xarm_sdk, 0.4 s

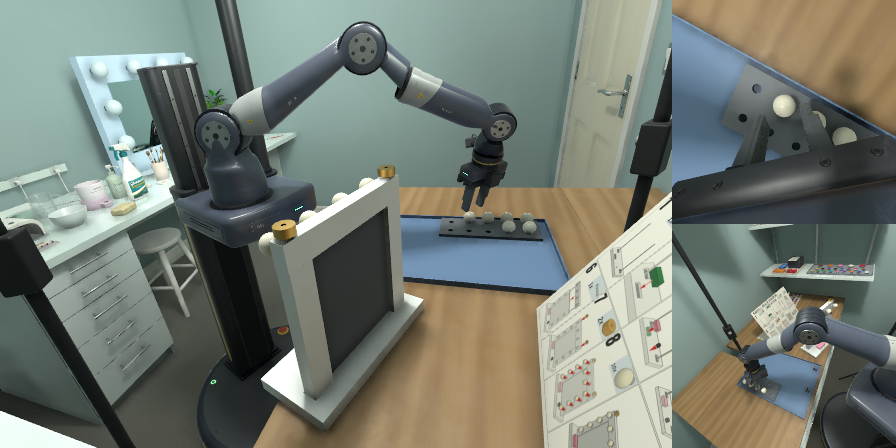R 490 419 71, -24 9 -97, 36 93 0, 38. Base. Camera 843 -413 454, -66 62 -43, 72 68 -12
arm.set_servo_cartesian([489.9, 419.0, 70.7, -180.0, -14.8, 158.7])
arm.set_gripper_position(296)
base.move(0.0, 0.0, 0.0)

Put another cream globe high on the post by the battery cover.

arm.set_servo_cartesian([483.1, 422.0, 44.8, -179.9, -14.9, 159.2])
base.move(0.1, 0.0, 0.0)
